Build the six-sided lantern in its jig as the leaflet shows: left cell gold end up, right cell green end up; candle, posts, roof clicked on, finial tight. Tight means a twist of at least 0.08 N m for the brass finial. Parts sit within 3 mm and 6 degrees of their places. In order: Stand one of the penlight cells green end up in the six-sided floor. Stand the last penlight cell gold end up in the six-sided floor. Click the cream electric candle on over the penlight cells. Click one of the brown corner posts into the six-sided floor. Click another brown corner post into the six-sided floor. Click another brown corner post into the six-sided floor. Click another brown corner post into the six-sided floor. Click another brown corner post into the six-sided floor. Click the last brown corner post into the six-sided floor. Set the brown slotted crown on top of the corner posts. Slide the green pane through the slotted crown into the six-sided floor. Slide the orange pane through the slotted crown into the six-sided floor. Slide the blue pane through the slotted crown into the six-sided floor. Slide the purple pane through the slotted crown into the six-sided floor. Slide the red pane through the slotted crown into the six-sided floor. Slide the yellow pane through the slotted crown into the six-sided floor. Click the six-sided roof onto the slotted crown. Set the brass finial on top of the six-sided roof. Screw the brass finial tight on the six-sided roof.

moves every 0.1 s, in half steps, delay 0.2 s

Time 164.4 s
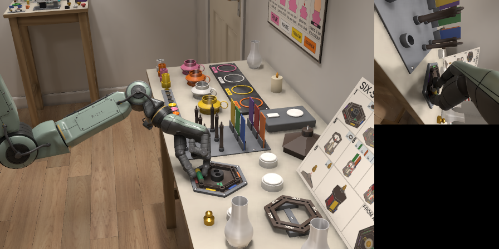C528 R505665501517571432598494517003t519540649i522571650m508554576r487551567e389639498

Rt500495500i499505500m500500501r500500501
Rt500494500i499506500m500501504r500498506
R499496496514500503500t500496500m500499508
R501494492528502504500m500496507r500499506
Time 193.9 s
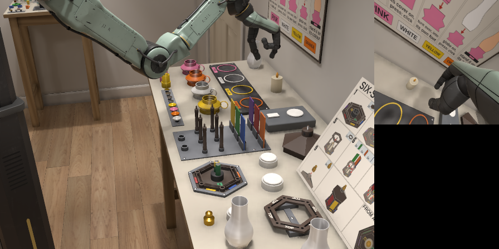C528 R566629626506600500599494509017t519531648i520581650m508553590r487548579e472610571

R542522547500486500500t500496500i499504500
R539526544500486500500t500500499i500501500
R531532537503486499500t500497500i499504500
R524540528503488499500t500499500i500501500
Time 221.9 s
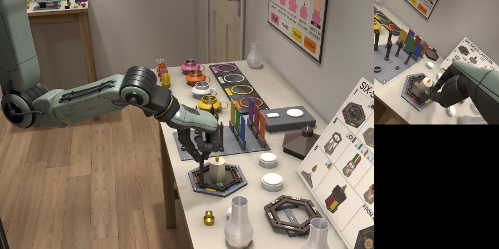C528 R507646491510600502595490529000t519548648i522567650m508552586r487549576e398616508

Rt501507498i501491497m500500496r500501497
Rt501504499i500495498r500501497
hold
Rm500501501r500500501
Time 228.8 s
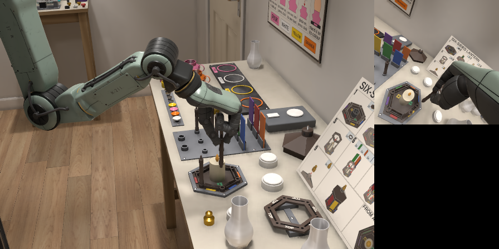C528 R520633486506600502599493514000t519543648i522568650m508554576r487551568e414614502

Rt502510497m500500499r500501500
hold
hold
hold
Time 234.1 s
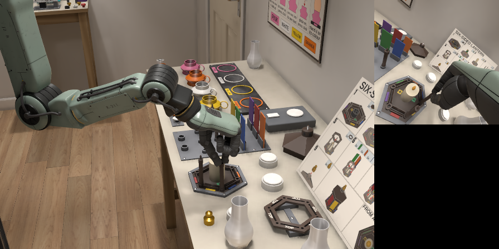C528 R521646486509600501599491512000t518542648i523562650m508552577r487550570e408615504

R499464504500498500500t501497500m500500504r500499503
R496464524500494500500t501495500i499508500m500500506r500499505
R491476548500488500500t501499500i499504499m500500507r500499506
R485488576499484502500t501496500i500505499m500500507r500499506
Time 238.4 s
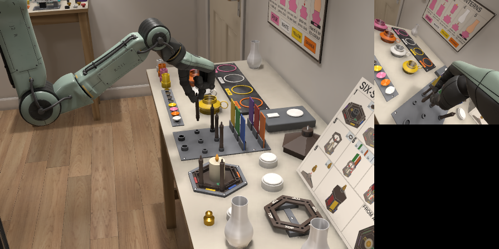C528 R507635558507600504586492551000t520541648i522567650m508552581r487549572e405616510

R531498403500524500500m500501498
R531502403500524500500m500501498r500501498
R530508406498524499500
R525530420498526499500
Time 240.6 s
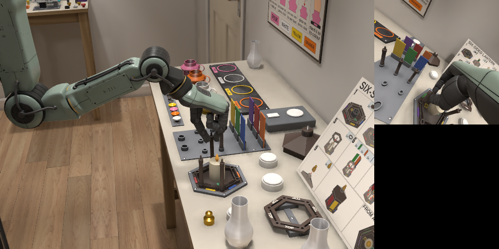C528 R515645514507600500599493512000t520541648i522566650m508553576r487551568e400616508

R500508500
R500508500
hold
hold
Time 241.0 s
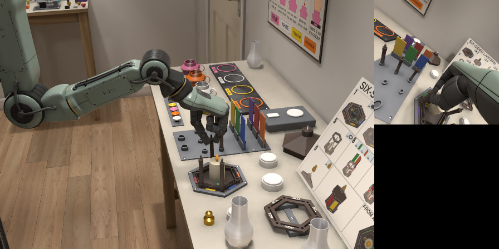C528 R515647514507600500599493512000t520541648i522566650m508553576r487551568e399616508

hold
R500502500t502512497i501490497m500501500r500501500
R500504500t502509498i501492498
R500506500t500503499i500497499m499500500r499500500
Rt500499500i501499500m500499500r500499500
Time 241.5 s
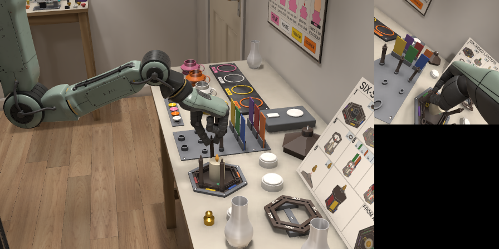C528 R515648514507600500599493512000t520542648i522567650m508554576r487551568e399616508

Rt500499500i501500500
Rt500499500i500501500
Rt500499500i500501499
R499498502t500497500i499503499
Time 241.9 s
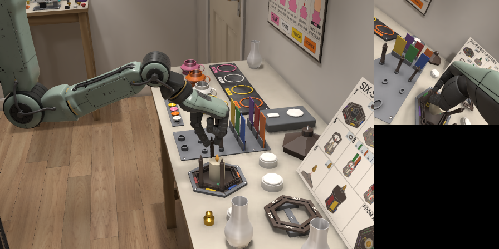C528 R515648514507600500599493512001t520540649i522568651m508553576r486551568e399616508

R499486502t500496499i499504499
R499476502t500502500i500499500m499499514r500498512
R499482502t500505500
Rt500504501
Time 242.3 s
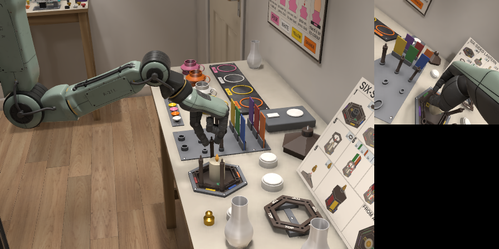C528 R515647514507600500599493512005t520537648i522570650m508553576r487551568e399616508

R500500500t500505500i500496500m500501503r500500503
Rt500505500
Rt500505500i500496501
R500502500t500505500i501496500
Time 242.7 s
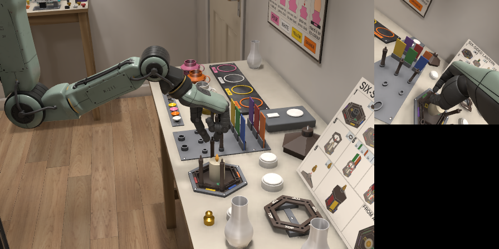C528 R515645514507600500599493512000t520542649i522568650m507552590r487549579e399616508

R500506500t500502499i501497498
R500512500t500506497i501492496m500500497r500500497
R500518500t501511496i501490495m500500496r500500496
R498520499t501508498i501492497
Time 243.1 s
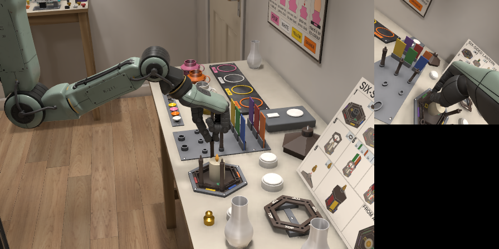C528 R515645514508600500599493512000t520545649i522565651m508552590r487549580e399616508

R497524501t501504499i501495498m500500496r500500497
R497530501t501503499m500500496r500500497
Rt501504499r500501497
hold
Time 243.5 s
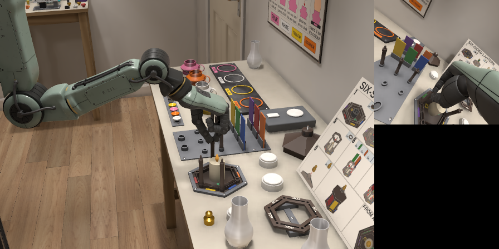C528 R515646514509600500599491512000t519547648i522566650m508553585r487549575e399616508

hold
R498514499t501503499i501495499
R498502499t500501500i500498500
R500500500t500499500i500501500
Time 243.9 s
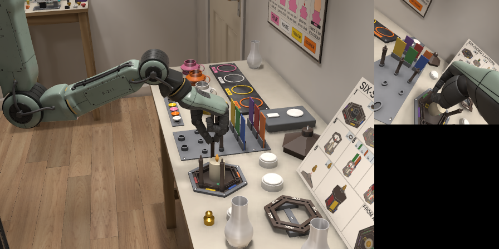C528 R515646514509600500599491512000t519546648i522566650m508553582r487549573e399616508

R500500500
Rt500499500
R500496500t500499500i500501500
R500480500t500496500i499503500
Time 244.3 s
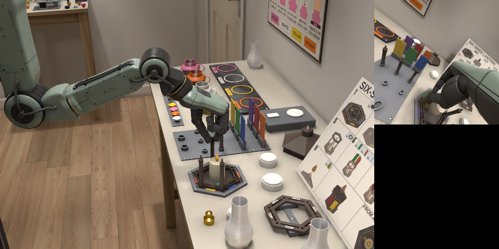C528 R515646514507600500599493512000t519545648i522567650m508553582r487550573e399616508

R501464504t500499500i500501500
R506464519t500496500i499505500m500500502r500499502
R514474537t501498500i500503500m500499504r500499504
R523484559t501494501i499506500m500499504r500499505
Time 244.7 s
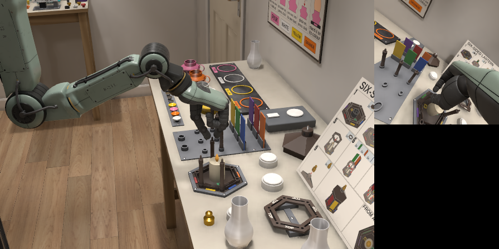C528 R515642514508600500599493512000t519543648i522569650m508553582r487550573e400616508

R529494579502500501500t501497501i500502500m500499504r500500504
R528500576t500495500i499505500m500500503r500500503
R522506561t500498500i500502500
R512524536t500497500i499503500m500501502
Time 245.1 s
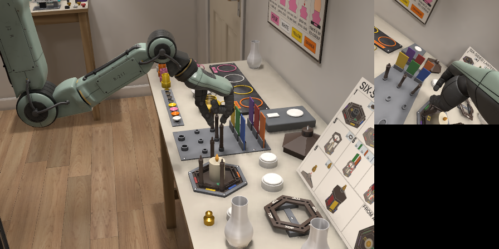C528 R520638527507600500599493512005t520538649i521574650m508552587r487548578e407615509

R503540514503500499500r500500501
R499546502
R501540498i500501500
R500524500
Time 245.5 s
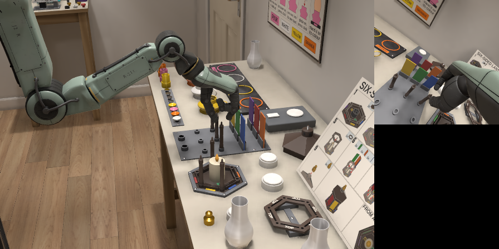C528 R523643536507600500599493512010t519535649i521577650m508552590r487548579e410615510

hold
hold
hold
hold
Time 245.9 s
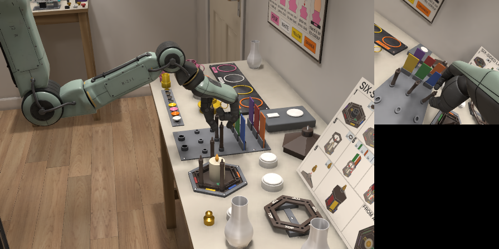C528 R523648536507600501599493512011t519535649i521578650m508552590r487548580e408615510

hold
R498502499t500502500i500499500
Rt500505500i500496500
R500500500
Rt500504500i500496500
Rt500504500i501496500
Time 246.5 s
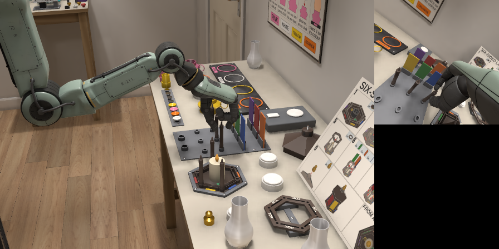C528 R523649536507600501599493512008t520537649i521576650m508552590r487548580e408615510

Rt500504500i501496500
Rt500504500i501496500
Rt500499500i500499500
Rt500503499i500497499m500500499r500500499
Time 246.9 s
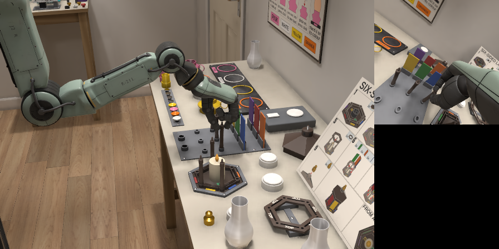C528 R523649536507600501599493512001t520542649i522571650m508552590r487548580e408615510

Rt501507497i501493497m500500496r500500497
R500496500t501511497i501491497r500500496
R500480500m500500496
R498458499m500500496r500500497
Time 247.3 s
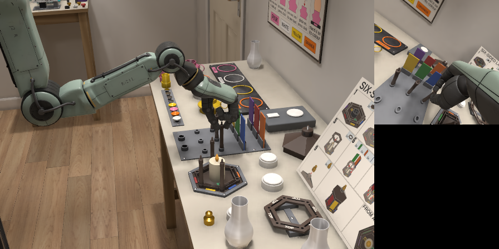C528 R523648536507600501599493512000t520543648i522570650m508553587r487548578e408615510

R488438491500496500500t501508497m500500496r500500497
R475430480500490500500m500500496r500500497
R454446462499488502500m500500496r500501497
R434470446499490502500t501508498m500500496r500501497
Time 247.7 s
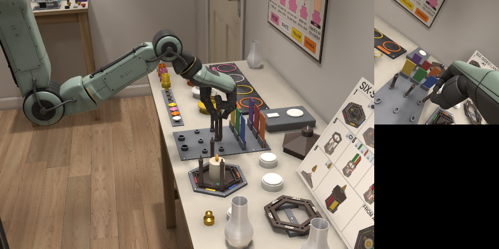C528 R521638534508600501599492514000t520544648i522570650m508553583r487548574e409615510

R422490438499490502500
R422504438499490502500m500500497r500501497
R432530446499490502500
R449552458499490502500m500501498r500501498
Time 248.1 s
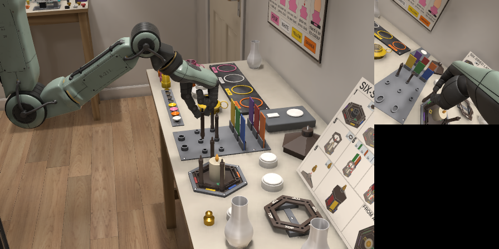C528 R507632523507600502597492522000t519543648i522569650m508553578r487550571e399616508

R471556475499492502500
R489548490r500501499
R498528499500498500500
R500510500
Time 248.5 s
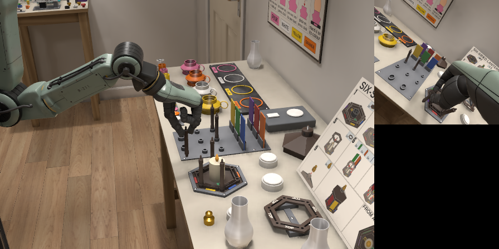C528 R497642515507600502596493528000t519543648i522569650m508554576r487551568e386615509

hold
hold
hold
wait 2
R514498478
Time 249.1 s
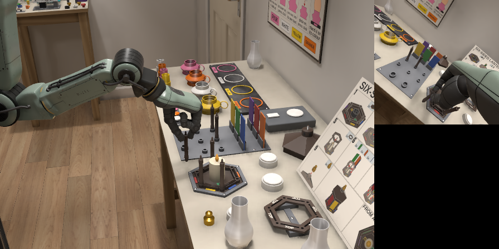C528 R497645515507600502595493529000t519543648i522569650m508554576r487551568e384615509

R529500455
R533502450501500498500
R528502457
R515504476
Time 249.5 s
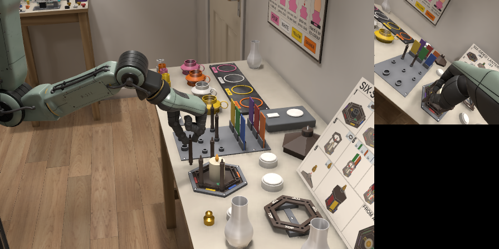C528 R501645509507600502595492529000t519543648i522569650m508554576r487551568e388615509

R505506493500500500500
R499506502
R499506502
R500508500
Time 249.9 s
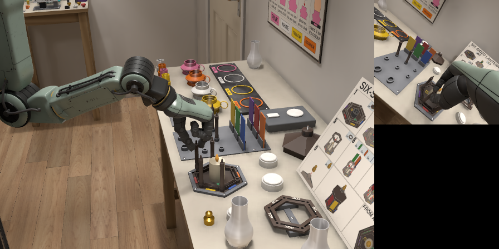C528 R504646505508600503595492529000t519543648i522569650m508554576r487551568e393616509

R500508500
hold
hold
R500500500
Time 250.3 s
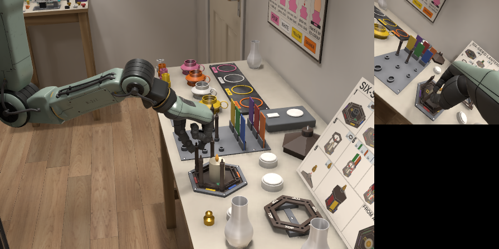C528 R504647505507600503595492529000t519543648i522569650m508554576r487551568e392616509

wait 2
R500502500t501510497i501491497
R500506500t501508498i501493498
Rt500503499i500498499
R500502500t500499500i500501500
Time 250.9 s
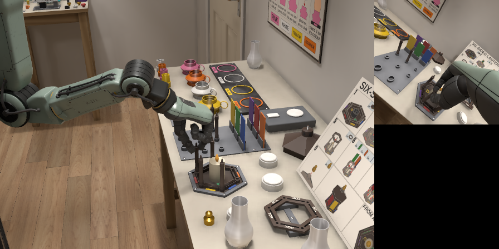C528 R504648505508600503595492529000t519543648i522569650m508554576r487551568e392616509

R500502500
Rt500499500i500501500
Rt500499500
R500498500t500497500i499502500
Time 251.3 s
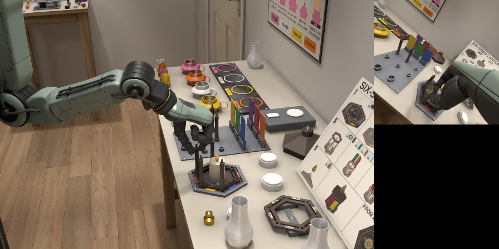C528 R504648505508600503595492529002t519542648i521571650m508554576r487551568e392616509

R500486500
R500476500t500501500i500500501m500498514r500497512
R500482500t500505500i500496500
R499496502
Rt500504500i501494500
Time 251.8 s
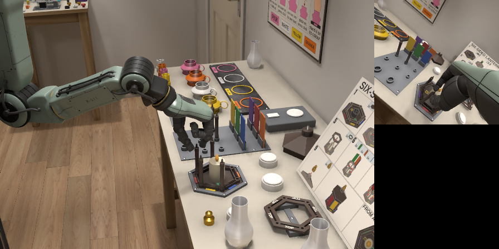C528 R504645505508600503595492529003t519540648i521573651m508552583r487549574e392616509

Rt500504500i500495500m500501500
Ri500495500
Rt501500500i500497500
R501506498t501503499i501495498m500500499r500500499
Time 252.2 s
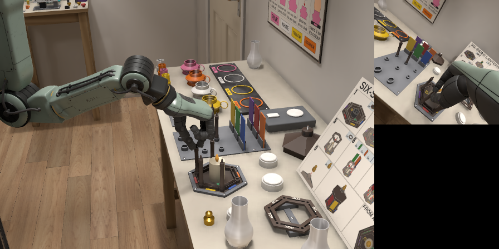C528 R504645505508600503595492529000t519545649i522567651m508552590r487548580e393616509

R500512500t501508497i502491496m500500496r500500497
R500516500t501512496i502489496r500500496
R500520500m500500496
R498526499t501509497m500500496r500500497
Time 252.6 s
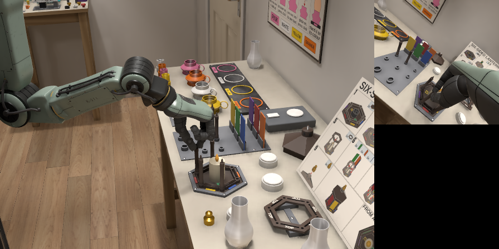C528 R505646505508600503595492529000t520546648i522565650m508553587r487548578e392616509

R497530501i502489496m500500496r500500497
Rt501505498i501493497m500500496r500500497
Rt501504499i501494498m500500496r500501497
Rm500500498
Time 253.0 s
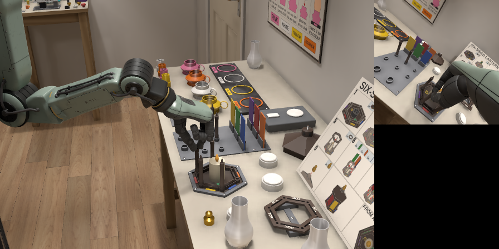C528 R505646505509600503595490529000t519547648i522565650m508553582r487548574e392615509

hold
Rm500500502r500501501
hold
Rt501503499i501495498m500500501r500500501
R497514501t500501500i500498500m500500499r500500499
R497502501t500499500i500501500
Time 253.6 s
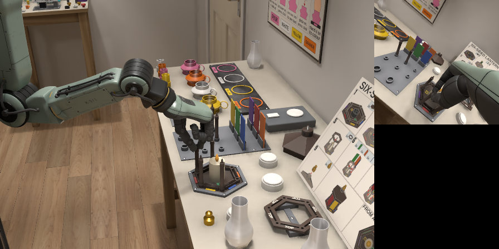C528 R505646505509600503595490529000t519546648i522565650m508553581r487550572e392616509

R500500500r500500499
R500500500t500499500i500501500
Rt500499500i500501500
R497498501t500496500i499503500
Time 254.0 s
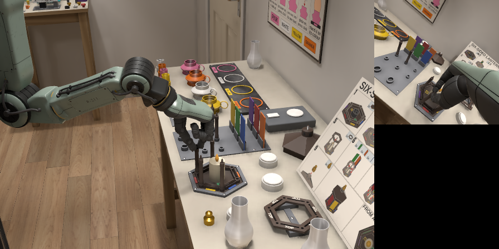C528 R505646505508600503595492529000t519545648i522567650m508553580r487550571e392616509

R500482500t500494500i499507499m500500502r500499503
R501464503t500498500i499504499r500499504
R508462520500504500500t501497501i500505500m500500503r500499504
R515474541500506500500t501497501i500503501m500501504r500499504
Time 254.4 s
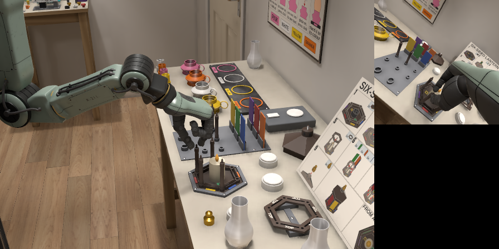C528 R504643505508600503595492529002t519541648i521571650m508553581r487549573e393616509

R523486566500508500500m500501504r500500504
R531496586500508500500t500498500i499502500m500500503
R533498597500508500500t500498500m500500503r500500502
R534498600500510500500t500499500
